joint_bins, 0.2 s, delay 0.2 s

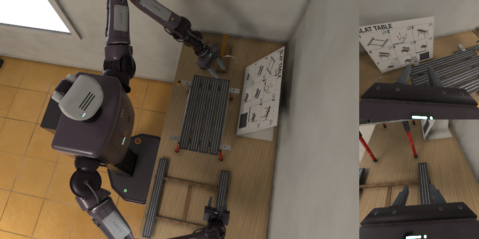R joints 67 44 -95 66 -47 33 -154, 546 -172 123, 0 68 -73, 100 0 0, 56. L joints 22 119 -53 124 -6 9 -88, 453 400 318, 65 -28 -71, -39 -92 1, 45. Torso joints 882. Base. Camera 472 -256 1541, -12 30 -95, 98 20 -6

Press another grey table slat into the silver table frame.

130 117 104 107 147 147 135 129 128 129 128 128 128 128 128 103 127 128 128 128
